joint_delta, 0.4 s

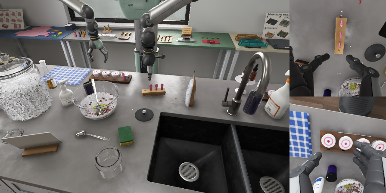R joints 101 52 -119 127 -70 -7 60, 398 -243 1057, 0 0 -100, -22 98 0, 78, tips 0 -50 145, 23 46 147, 0 46 147, -23 47 147. L joints 100 26 -119 94 -65 7 -8, 544 154 1051, 0 1 -100, 97 26 0, 40, tips 0 30 145, 23 -102 129, 0 -28 146, -23 -101 131. Torso joints 926. Base. Camera 1437 333 1597, -77 -18 -62, -21 98 -3

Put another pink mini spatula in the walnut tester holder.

R500499500500500500500501t500500500i500500500m500500500r500500500 L501507498496499500496501t500500500i500500500m500499500r500497497 B500500500
